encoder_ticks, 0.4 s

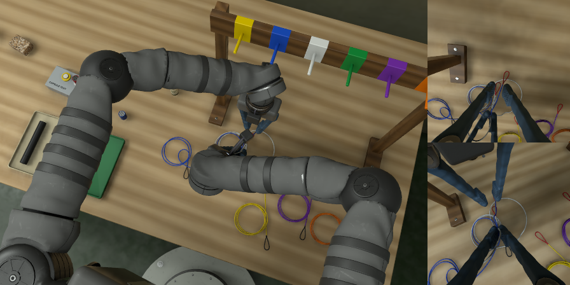R joints 90 -1 -119 103 -153 93 -83, 480 59 45, 50 -8 -86, -16 -99 0, 0. L joints 92 15 -115 78 -104 80 42, 568 54 58, -3 0 -100, 7 -100 0, 17. Camera 178 -36 1142, 26 15 -95, 44 -90 -2
3071,2038,694,3224,304,3106,1107,0,3093,2220,743,2939,868,2956,2525,17

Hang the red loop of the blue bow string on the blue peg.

3071,2039,694,3224,304,3106,1107,0,3088,2211,735,2937,867,2946,2445,17
